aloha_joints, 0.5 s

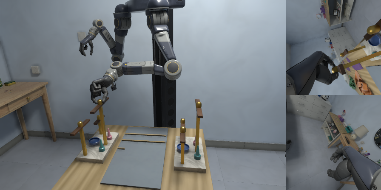R joints 86 31 -46 135 48 -113 -2, 332 -330 393, 0 0 -100, 100 0 0, 30, tips 15 24 125, 24 70 126, 7 69 125, -10 40 66, -21 39 59. L joints 73 33 -109 101 -38 -71 11, 506 310 258, 29 85 -44, -95 33 0, 7, tips 16 -31 124, 16 -62 125, 7 -44 63, -10 -42 57, -22 -41 51. Torso joints 740. Base. Camera 803 1185 605, -49 -80 -34, -84 54 -5
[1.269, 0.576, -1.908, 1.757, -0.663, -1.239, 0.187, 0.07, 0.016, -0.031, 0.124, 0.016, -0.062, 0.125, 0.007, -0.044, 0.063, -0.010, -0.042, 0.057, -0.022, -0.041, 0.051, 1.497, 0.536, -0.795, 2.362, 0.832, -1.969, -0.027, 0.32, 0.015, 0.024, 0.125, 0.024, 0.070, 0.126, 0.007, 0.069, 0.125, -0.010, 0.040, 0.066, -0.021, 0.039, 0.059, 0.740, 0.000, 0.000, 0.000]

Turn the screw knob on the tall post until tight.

[1.440, 0.734, -2.087, 1.836, -0.599, -1.005, 0.205, 0.00, 0.018, -0.051, 0.117, 0.018, -0.042, 0.117, 0.007, -0.045, 0.062, -0.011, -0.042, 0.056, -0.022, -0.042, 0.050, 1.497, 0.536, -0.795, 2.359, 0.831, -1.967, -0.029, 0.32, 0.015, 0.024, 0.125, 0.023, 0.070, 0.126, 0.006, 0.069, 0.125, -0.010, 0.040, 0.066, -0.022, 0.039, 0.060, 0.740, 0.000, 0.000, 0.000]
